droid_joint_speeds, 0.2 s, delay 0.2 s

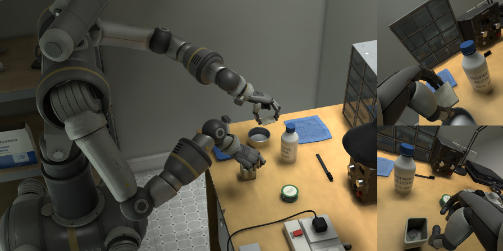R joints 33 30 -25 110 10 -82 69, 617 -204 85, 14 24 -96, 84 -55 -2, 14, tips 14 21 91, 14 58 92, 5 37 62, -9 33 55, -18 33 49. L joints 78 18 -80 78 24 -56 77, 726 -31 107, 16 -22 -96, -99 -1 -16, 42, tips 13 -11 105, 20 -66 105, 6 -66 105, -9 -36 47, -18 -35 43. Torso joints 215. Camera 263 -1421 1352, 10 75 -65, 98 -19 -6

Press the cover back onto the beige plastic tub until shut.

[-0.24, 0.50, 0.36, -0.26, 1.27, 0.91, -0.79, 0.82, 0.000, 0.000, 0.000, 0.000, 0.000, 0.000, 0.000, 0.000, 0.000, 0.000, 0.000, 0.000, 0.000, 0.000, 0.000, -0.02, -0.24, -0.14, 0.18, 0.06, -0.44, 0.17, 0.67, 0.000, 0.000, 0.000, 0.000, 0.000, 0.000, 0.000, 0.000, 0.000, 0.000, 0.000, 0.000, 0.000, 0.000, 0.000, -0.001]
